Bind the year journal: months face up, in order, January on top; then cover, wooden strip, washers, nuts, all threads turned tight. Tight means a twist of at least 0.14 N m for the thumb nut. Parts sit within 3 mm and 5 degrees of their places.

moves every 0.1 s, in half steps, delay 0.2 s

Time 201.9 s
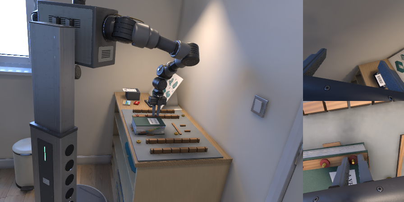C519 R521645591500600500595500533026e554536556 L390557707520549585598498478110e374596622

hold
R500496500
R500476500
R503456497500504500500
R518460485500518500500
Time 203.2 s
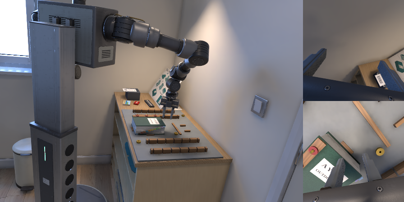C519 R541642576498600500595502468038e560532533 L390557707520549585598498478110e374596622

R547546464499544496500
R527526480499524496500
R508508493
R500500500502500499500
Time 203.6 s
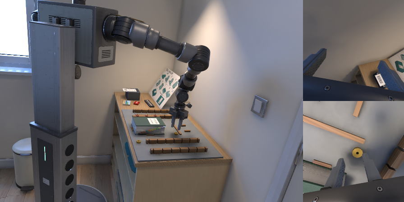C519 R555654566499600500572500431038e560537526 L390557707520549585598498478110e374596622

hold
R500500500500500500500
R500502500
R498520501
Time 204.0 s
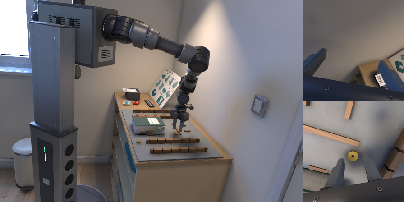C519 R556655565500600500569500428038e560537525 L390557707520549585598498478110e374596622

R494536502
R494536502
R500524500
R500512500
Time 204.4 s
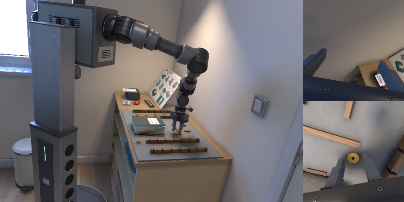C519 R555659565500600500569500428038e559540527 L390557707520549585598498478110e374596622

hold
hold
hold
R500500500500500500462
